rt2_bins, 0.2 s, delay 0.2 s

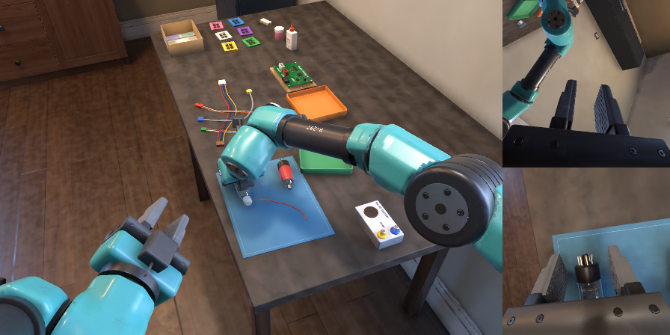R 889 86 28, 57 -6 -82, -10 -99 0, 54. L 599 286 286, 81 -58 -12, 48 53 70, 26. Camera 222 302 708, 68 -26 -69, -39 -92 -4

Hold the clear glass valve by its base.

0 128 128 128 128 128 128 218 128 128 128 128 128 128 184
